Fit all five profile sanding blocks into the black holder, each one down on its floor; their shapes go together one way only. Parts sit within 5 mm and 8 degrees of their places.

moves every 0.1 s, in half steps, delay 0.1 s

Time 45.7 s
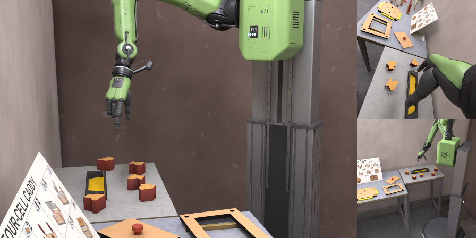C510 R457565605503599511470511405054t515498625i515590626m506544574r490540566e461450658

R483510542474552488500t500506500i500501500
R488510540476552488500t500509501i500489500m500500499r500500499
R490512538476552488500t500502500i500497500m500499500r500499500
R490512538476552490500t500511500i500491500m500500499r500500499
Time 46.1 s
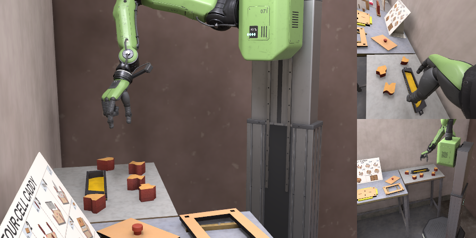C510 R454567612512599493441501419043t515506625i515584626m506544574r490540565e459459677

R490514538478554490500t500499499i500505499m500500501r500500501
R490516538478554488500i500504500
R492518538478552488500i500505500
R492518538480552490500
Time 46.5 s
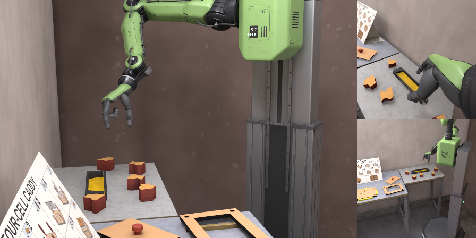C510 R452570619513595471414496449043t515507624i515587625m506543575r490540566e463473697

R492518538480554490500
R492520536480554490500
R492522536482554490500
R490524536482554490500
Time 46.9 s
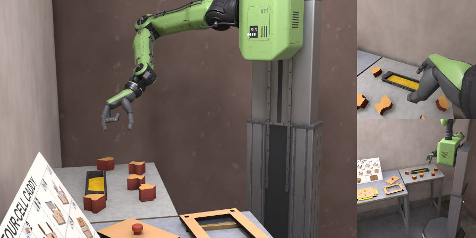C510 R450574627503588452400499491045t515506624i515588626m506543575r490540566e475495716

R490524534484554490500
R490526534484556490500
R490526532486556490500
R490528532488556492500
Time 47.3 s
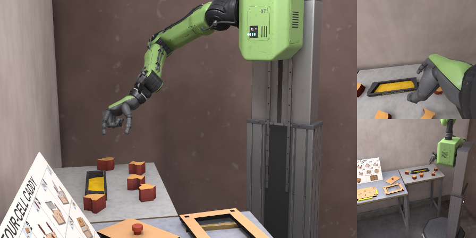C510 R447579633490582444404507526045t515506624i515588626m506543575r490540566e484507721

R488528530488556492500
R486528530490556492500
R484530530492558492500
R482530528492558492500
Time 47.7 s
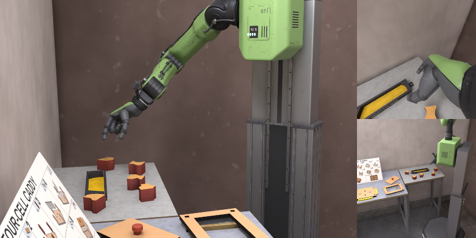C510 R444585640472579445423516562045t515506624i515588626m506543575r490540566e495524720

R480530528496558492500
R480530530498558492500
R480530530500558492500
R480530530504558492500
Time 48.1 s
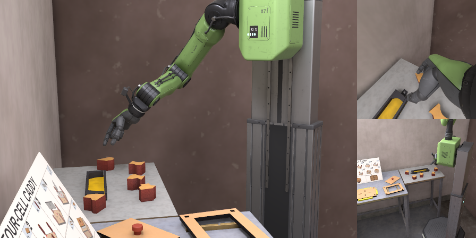C510 R439592647456580458457522587045t515506624i515588626m506543575r490540566e502537712

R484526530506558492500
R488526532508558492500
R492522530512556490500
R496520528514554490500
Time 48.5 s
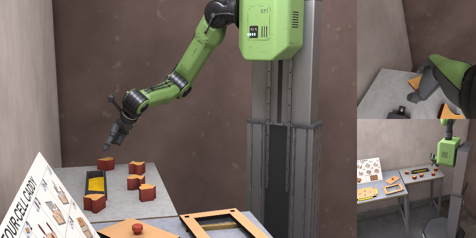C510 R436599655449585486503518598045t515506624i515588626m506543575r490540566e501547695

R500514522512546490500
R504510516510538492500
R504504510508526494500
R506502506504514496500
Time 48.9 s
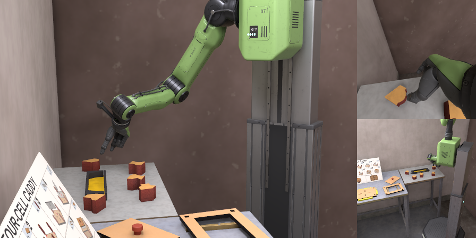C510 R436601659452588506530510595045t515506624i515588626m506543575r490540566e499549687

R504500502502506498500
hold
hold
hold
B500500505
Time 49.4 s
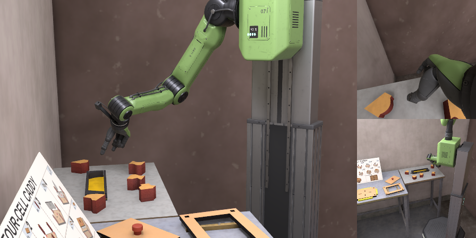C510 R437601660454588509534508594045t515506624i515588626m506543575r490540566e498549684

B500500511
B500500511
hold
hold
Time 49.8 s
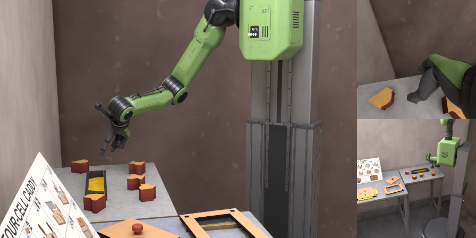C510 R437601656454588508532508594045t515506624i515588626m506543575r490540566e498549682

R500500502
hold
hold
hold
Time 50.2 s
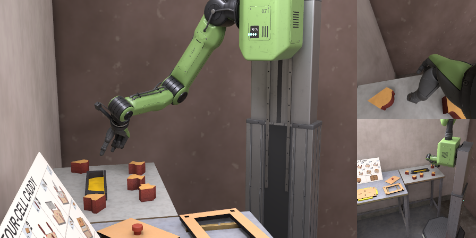C510 R437601656454588508532508594045t515506624i515588626m506543575r490540566e497549682

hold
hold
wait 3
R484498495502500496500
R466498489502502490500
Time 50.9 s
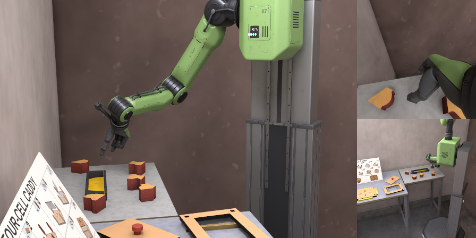C510 R436601656454588508532508594045t515506624i515588626m506543575r490540566e497549682

R449498484505504482500
R445498484505504476500
R454498486503502478500
R470500489501500482500
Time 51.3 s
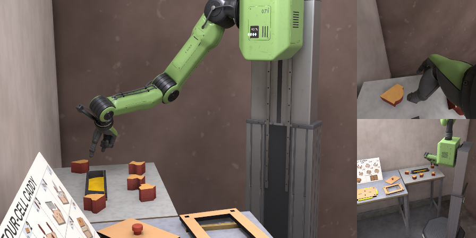C510 R426601654467594512535500594045t515506624i515588626m506543575r490540566e490546671

R486500494500500486500
R494500498500500492500
R498500498500500496500
hold
